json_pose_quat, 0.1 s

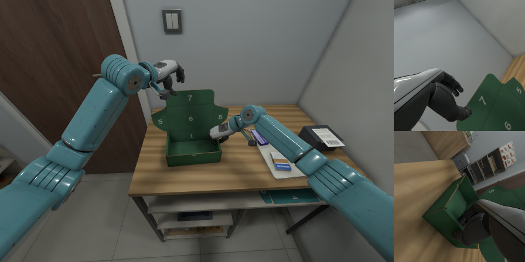R 629 -111 57, 32 -2 -95, 6 100 0, 4, tips 14 36 124, 21 54 126, 3 56 125. L 671 45 311, 49 -25 -84, -75 38 -55, 38, tips 15 -20 124, 21 -73 125, 4 -73 125. Base. Head -2 42. Camera 167 -3 549, 74 -3 -67, -4 -100 0
{"right": {"position": [0.629, -0.111, 0.057], "rotation": [0.163, 0.030, 0.986, -0.003], "gripper": 0.004, "thumb": [0.014, 0.036, 0.124], "index": [0.021, 0.054, 0.126], "middle": [0.003, 0.056, 0.125]}, "left": {"position": [0.671, 0.045, 0.311], "rotation": [0.148, -0.499, 0.818, -0.243], "gripper": 0.038, "thumb": [0.015, -0.020, 0.124], "index": [0.021, -0.073, 0.125], "middle": [0.004, -0.073, 0.125]}, "base": [0.000, 0.000, 0.000], "head": [-0.039, 0.737]}

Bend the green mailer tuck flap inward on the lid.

{"right": {"rotation": [0.163, 0.031, 0.986, -0.004], "gripper": 0.000, "thumb": [0.022, 0.073, 0.104], "index": [0.019, 0.028, 0.112], "middle": [0.005, 0.045, 0.119]}, "left": {"position": [0.678, 0.040, 0.291], "rotation": [0.153, -0.514, 0.810, -0.240], "gripper": 0.030, "thumb": [0.015, -0.022, 0.124], "index": [0.021, -0.072, 0.125], "middle": [0.004, -0.072, 0.125]}}
